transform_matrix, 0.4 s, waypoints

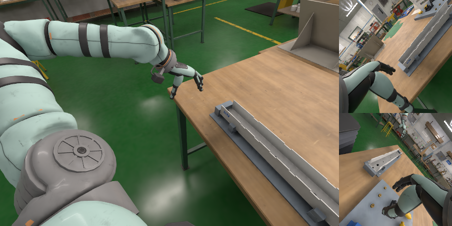R 472 -319 118, 0 0 -100, 34 94 0, 50, tips 13 8 105, 20 69 106, 6 72 105. L 423 337 133, 0 0 -100, -90 43 0, 81, tips 13 10 103, 18 -89 104, 3 -90 105. Base. Head 46 41. Camera 125 61 469, 43 54 -72, 71 -70 -10
right matrix: -0.941 0.338 -0.001 0.472 0.338 0.941 0.002 -0.319 0.002 0.001 -1.000 0.118; gripper: 0.050; thumb: 0.013 0.008 0.105; index: 0.020 0.069 0.106; middle: 0.006 0.072 0.105
left matrix: -0.427 -0.904 0.001 0.423 -0.904 0.427 0.003 0.337 -0.003 0.001 -1.000 0.133; gripper: 0.081; thumb: 0.013 0.010 0.103; index: 0.018 -0.089 0.104; middle: 0.003 -0.090 0.105
base: 0.000 0.000 0.000
head: 0.801 0.714

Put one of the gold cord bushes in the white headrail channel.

right matrix: -0.939 0.344 -0.004 0.472 0.344 0.939 0.001 -0.319 0.004 -0.001 -1.000 0.102; gripper: 0.021; thumb: 0.013 0.024 0.105; index: 0.020 0.056 0.106; middle: 0.006 0.059 0.105
left matrix: -0.426 -0.905 0.001 0.424 -0.905 0.426 0.002 0.337 -0.003 0.000 -1.000 0.133
base: 0.000 0.001 0.001
